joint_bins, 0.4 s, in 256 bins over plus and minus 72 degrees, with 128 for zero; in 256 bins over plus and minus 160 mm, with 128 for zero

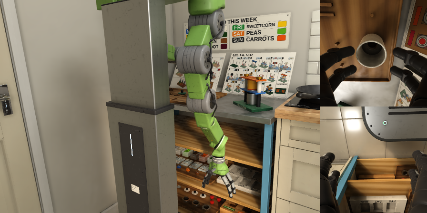R joints -8 -43 51 37 14 -52 -69, 211 -181 514, 0 0 -100, 0 100 0, 126, tips 18 -74 147, 18 74 147, -18 74 147, -18 -74 147. L joints -2 58 3 44 51 -135 -128, 692 177 955, -1 0 -100, 100 -1 -1, 60, tips 18 38 139, 18 -38 138, -18 -38 139, -18 38 138. Torso joints 707. Base. Camera -815 -719 1247, 73 63 -25, 64 -76 -6

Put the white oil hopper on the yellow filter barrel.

128 128 128 128 128 128 128 255 128 128 128 128 128 128 128 128 128 128 128 128 128 128 127 128 127 129 128 121 128 128 128 128 128 128 128 128 128 128 128 128 128 128 128 128
